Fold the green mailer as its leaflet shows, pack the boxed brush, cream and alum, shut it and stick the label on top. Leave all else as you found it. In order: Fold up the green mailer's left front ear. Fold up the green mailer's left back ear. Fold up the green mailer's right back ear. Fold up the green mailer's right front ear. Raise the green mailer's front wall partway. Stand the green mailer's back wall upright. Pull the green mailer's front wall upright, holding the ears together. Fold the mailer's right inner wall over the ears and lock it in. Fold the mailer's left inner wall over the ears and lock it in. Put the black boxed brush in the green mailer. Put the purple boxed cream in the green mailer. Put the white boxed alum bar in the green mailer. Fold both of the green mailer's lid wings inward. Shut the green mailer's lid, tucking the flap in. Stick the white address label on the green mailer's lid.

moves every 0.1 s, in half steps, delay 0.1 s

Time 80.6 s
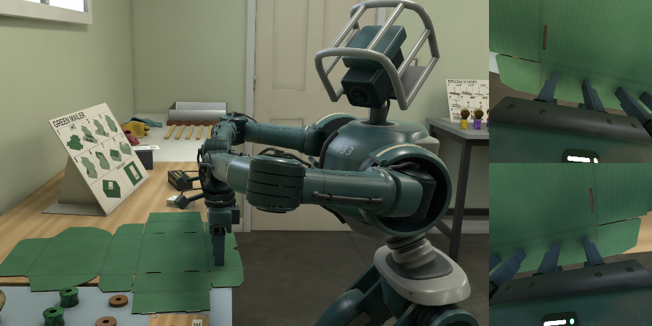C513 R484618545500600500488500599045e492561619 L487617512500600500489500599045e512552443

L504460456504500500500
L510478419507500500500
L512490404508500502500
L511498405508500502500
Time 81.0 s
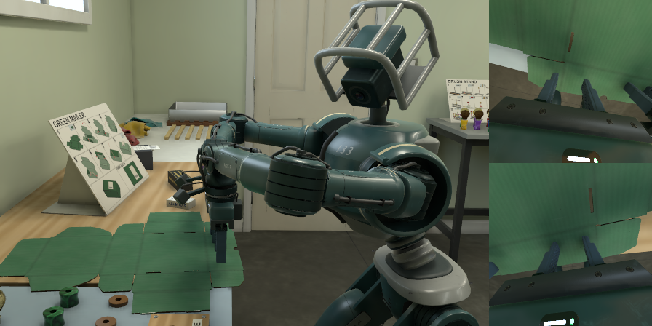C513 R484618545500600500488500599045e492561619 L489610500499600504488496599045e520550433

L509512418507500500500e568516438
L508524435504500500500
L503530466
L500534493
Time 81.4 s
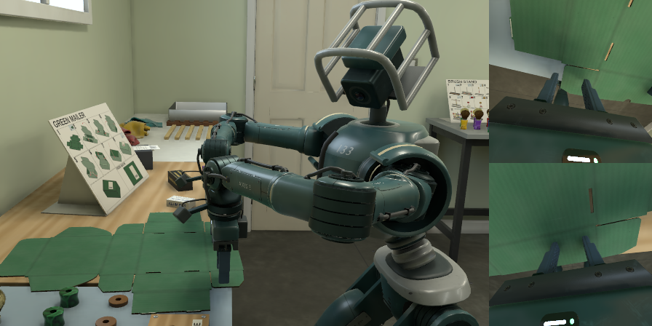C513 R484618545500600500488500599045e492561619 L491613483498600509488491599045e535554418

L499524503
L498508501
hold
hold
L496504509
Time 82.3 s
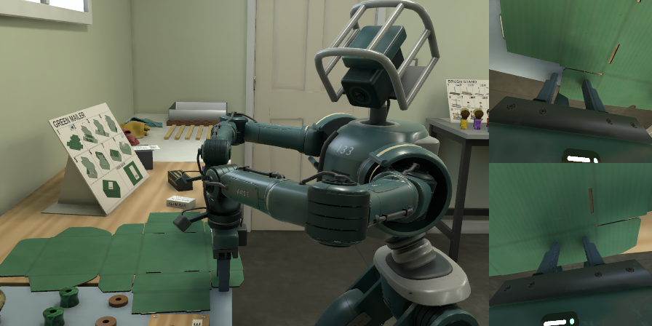C513 R484618545500600500488500599045e492561619 L491617485499600507488493599047e533556419

L499506514
L498492513
L498474515
L497460518
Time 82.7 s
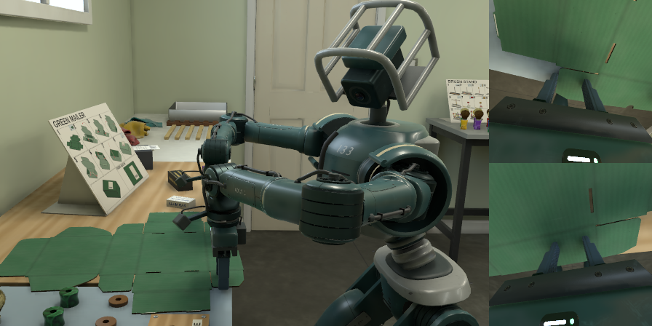C513 R484618546500600500488500599045e492561619 L490617487499600507488493599047e531556421

L497460523
L496464528
L496468528505500501500
L499484503515500502500e524500481
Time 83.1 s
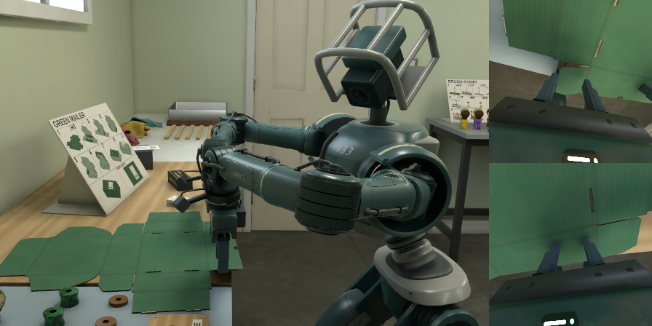C513 R483618546500600500488500599045e492561620 L490608490499600507488493599047e530552423

L502500473528500504500e558522453
L503514463533500504500e570538446
L502526473533500504500e563538457
L500536488531500505500
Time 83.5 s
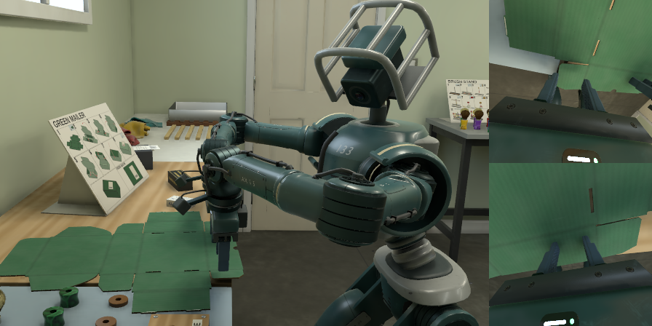C513 R483618546500600500488500599045e493561620 L491607486497597523488476596045e539556415

L500536500528500504500
L499522503517500501500
L498504504
L494486525
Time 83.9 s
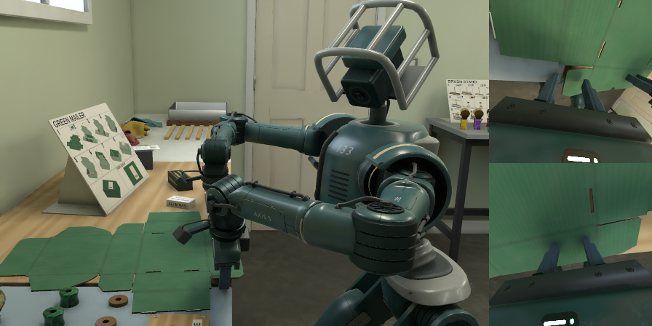C513 R483618546500600500488500599045e492561620 L491614485495591542489458590045e547562410

L493472546
L492462554
L493458558500502500500
L491468559497500499500
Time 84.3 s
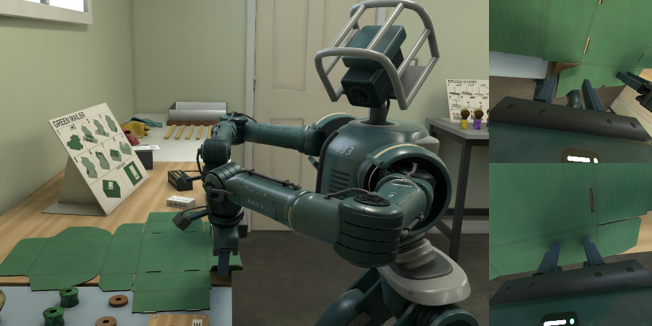C513 R483618546500600500488500599045e493561620 L490608493495591542489458590046e541560413

L490480562496500500500
L491498566495500499500e446478542
L491514566e448482545
L492530556497500499500
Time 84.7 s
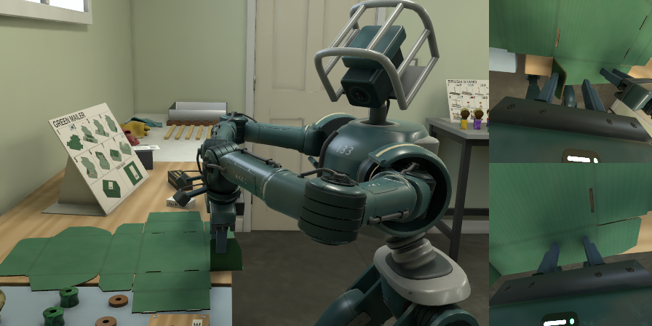C513 R483618546500600500488500599045e492561620 L488604507495592538489461592046e530555422

L493540546
L496542533
L497536518
L498522508
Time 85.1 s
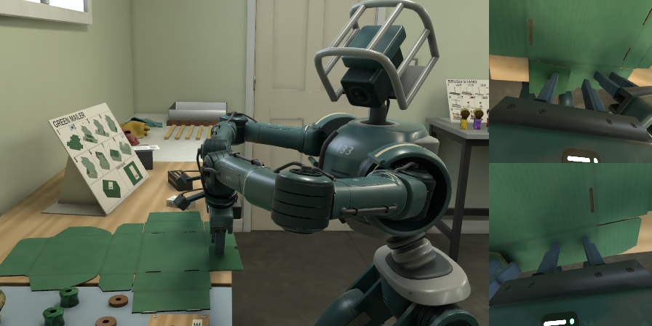C513 R483618546500600500488500599045e492561620 L487611517496593537489463592046e521556429

L498504501
L498484501
L498460501
L498446501
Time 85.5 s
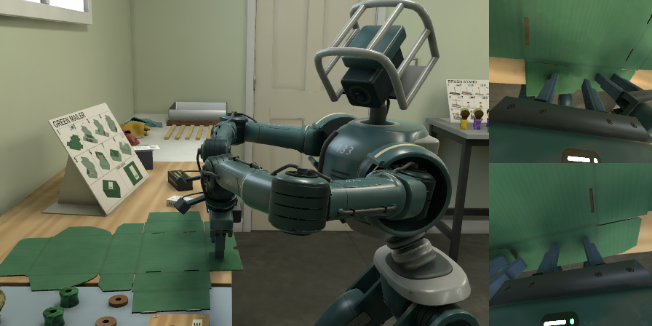C513 R483618546500600500488500599045e493561620 L487612518496593537489463592045e521556430

L499444498
L499444498
R499508498 L494448494497500499500e505472504
R500494496 L468464470487500498500e498470513
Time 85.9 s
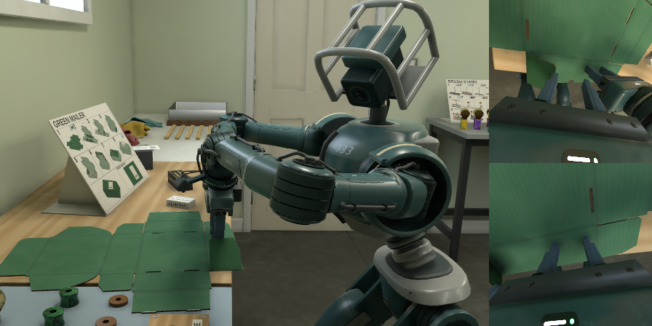C513 R483618546500600500488500599045e492561620 L487599518495593537489462592045e522551430

R494478490 L441482444477500497500
R467472487499500503500 L434496430476500498500
R439480488499498505500 L437506426478500502500
R422492486498500508500e496490481 L439512425481498504500
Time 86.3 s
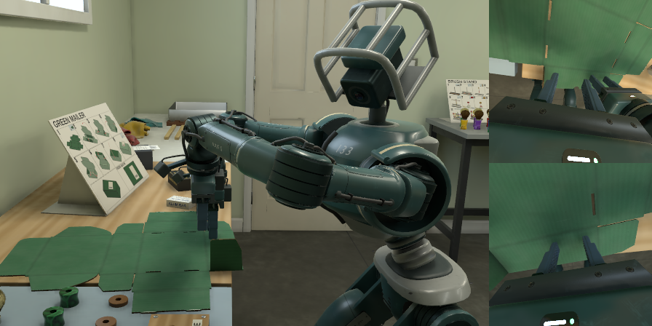C513 R480614544499600500488500599046e492560618 L476594508497597524488475596045e521547433

R415498486498500508500 L440516424483498506500
R413498487499500510500 L440516427484500505500
R414500489499500510500 L435518431488500503500e492500510
R414502489498500508500 L428526443492500498500
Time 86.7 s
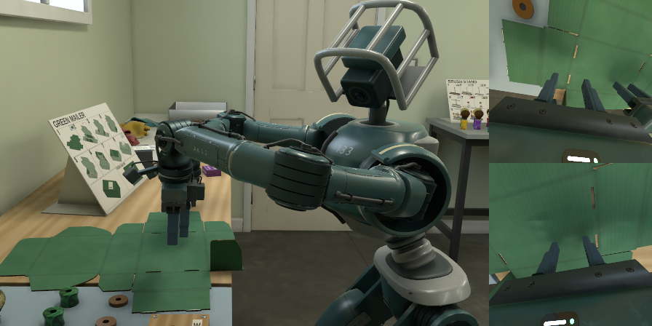C513 R462613542493600499488500599046e491559612 L463597491494599512488488599045e520548433

R414502489498500508500 L422530456497500495500
R414502489499500510500 L420536464499500494500
R416502488499500510500 L425540468500500496500
R426508489500500507500e498504454 L443552478501500497500
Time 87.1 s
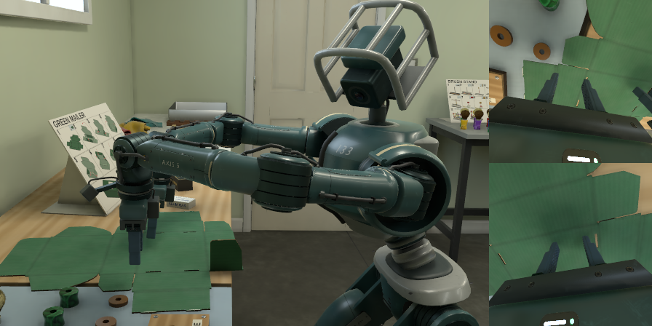C513 R443613540487599498488500599046e489560604 L446603480497600508488492599045e514551441

R441516491500500507500e498502457 L462560490
R466526495e500510477 L480554498
R489530497 L494540501e496514505
R500520500 L499518503e499504498
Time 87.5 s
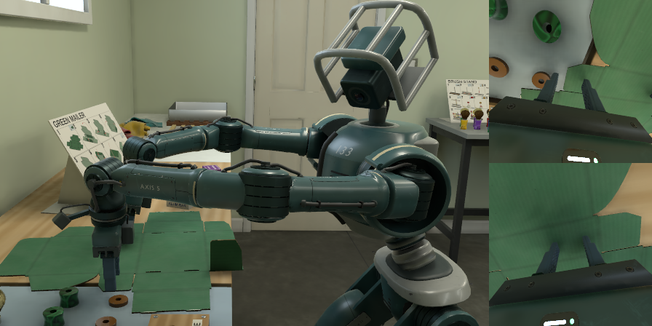C513 R430617538483599498488500599046e489562595 L437615477499600509488491599045e508559448

L499506503e499504498
hold
hold
L498504508
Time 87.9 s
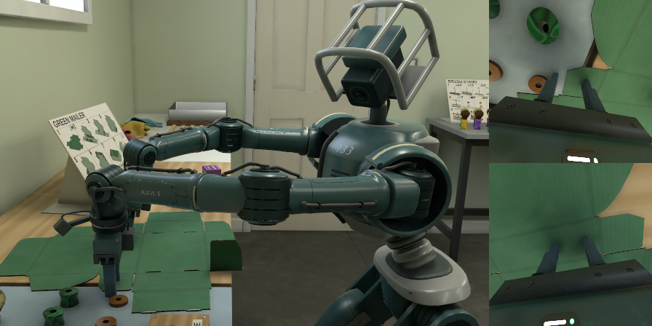C513 R430617538482598498488500599046e489562595 L437617478499600509488491599045e508560448

L497506518
L497508525
L495510526
L496510521
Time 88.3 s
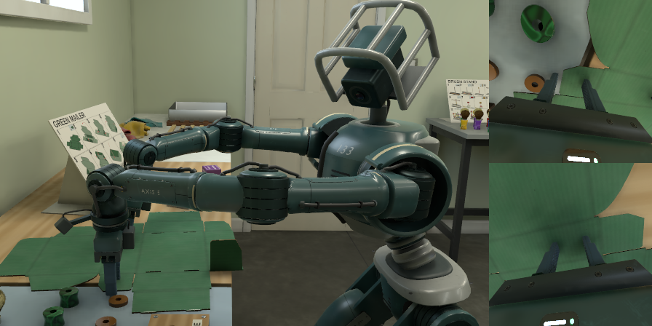C513 R430617538482598498488500599046e488562595 L437617479499600507488492599047e508560450

L498508515
L498492513
L498474515
L496462521
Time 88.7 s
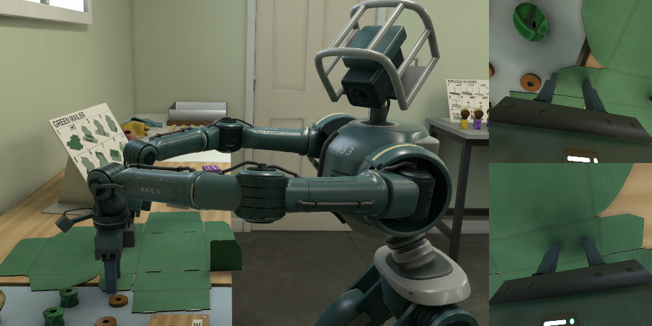C513 R430617538482598498488500599046e489562595 L437617481499600507488493599047e507560451

L496460528
L496464533
L495470531506500499500e499480517
L499486505517500501500
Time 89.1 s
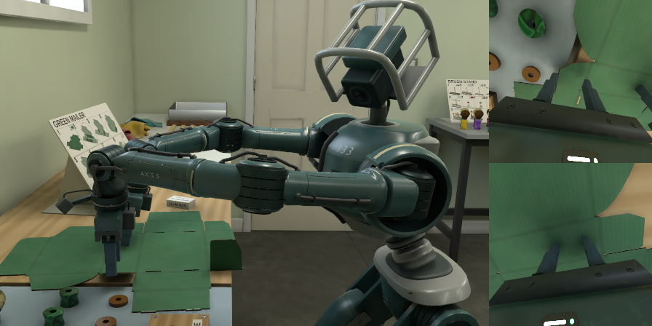C513 R430617538482598498488499599046e489562595 L436608484499600507487493599047e507556453

L503502475528502504500
L503516463533500504500
L501526471533500504500
L501536490530500503500
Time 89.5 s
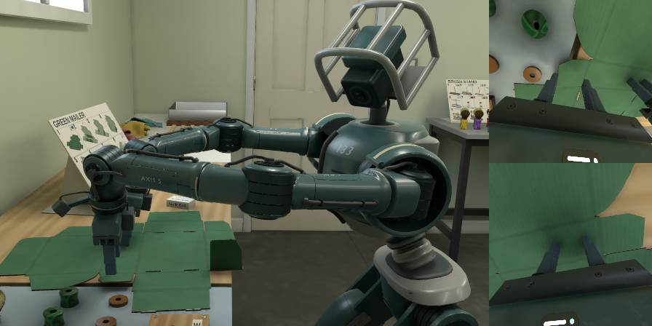C513 R430617538482598498488500599046e489562595 L437607481497597524488476596045e510558446

L498538501527500502500
L497524502517500501500
L498506504
L496486524500498504500
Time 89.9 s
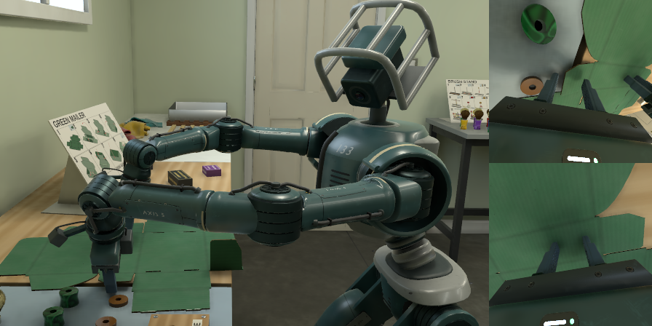C513 R430617538482598498488500599046e489562595 L437614480495591542489458590045e512565440

L493472546498496508500
L491462552497494511500
L493460558498494513500e499474503
Re500514500 L490468562497494514500e498472508
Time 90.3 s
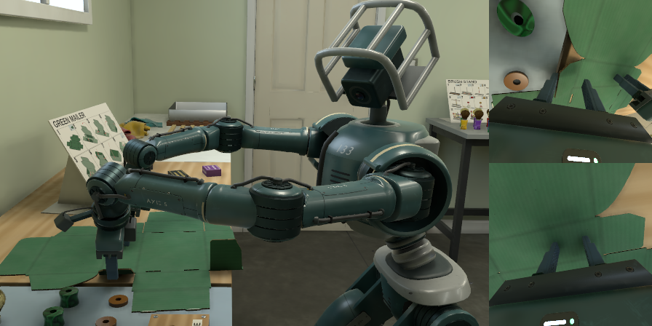C513 R430617538482598498488500599045e488562595 L436608487489591540489458590046e513562440

L491480563495494515500e496480512
L491498563494494513500e487486522
L490512564495496510500
L491528559496498505500
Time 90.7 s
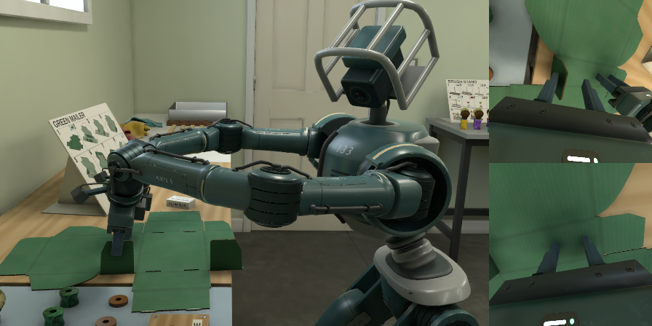C513 R430617538482598498488500599045e488563595 L434603501477590536489461591046e511557443

L492540549
L495542534
L495536519
L498522508
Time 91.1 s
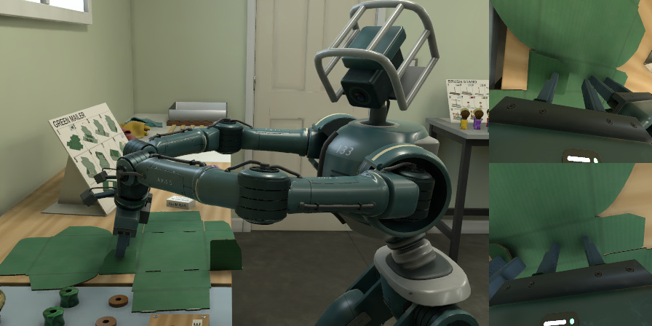C513 R430617538482598498488500599045e488563595 L433611512475591534489463592046e508560450

L499506503
L498486501500500500500
L498462501
L500446500501498502500
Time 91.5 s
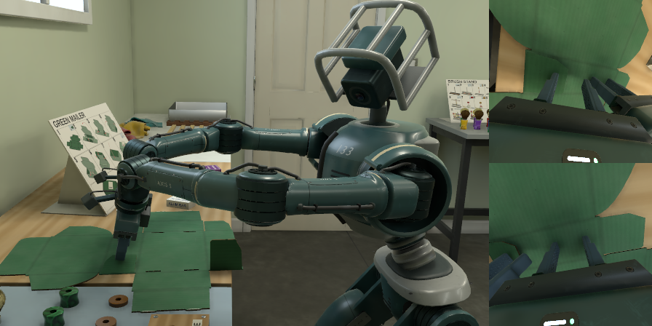C513 R430617538482598498488500599045e488563595 L433611513474591533489463592045e507560450

L499446498500498504500e503468498
L498446497e504466500
R502512499 L498450497498500501500
R499496503 L498476489485500498500
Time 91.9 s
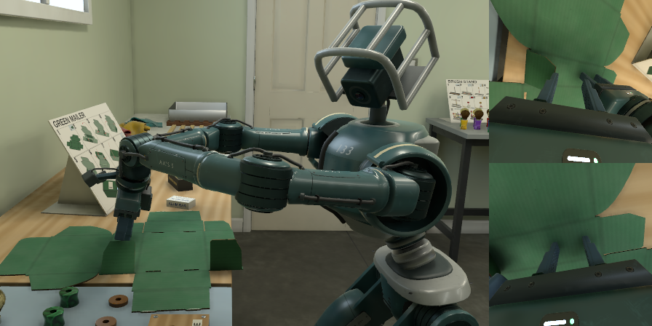C513 R430617538482598498488500599045e488563595 L433599513472590533489463592045e508554450

R497478514498500497500 L500500481472500491500
R492472545498500492500 L503508477465502488500
R489480574495498487500 L504512476465502488500
R488492589495498484500 L501532478469500491500
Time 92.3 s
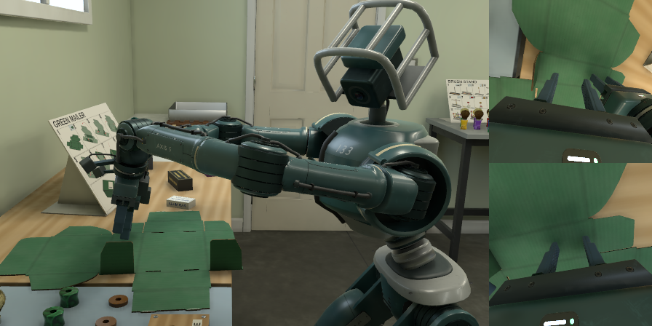C513 R429614543485599497488501599046e489561598 L433596509477596517488480597045e507549457

R487500592494500483500 L501552483474500492500
R488506584495500484500e506504536 L503572489485500495500e492522514
R490512573496500486500e504504526 L501582497495500499500e496532500
R494522541498500492500e501510513 L500570500e496532498
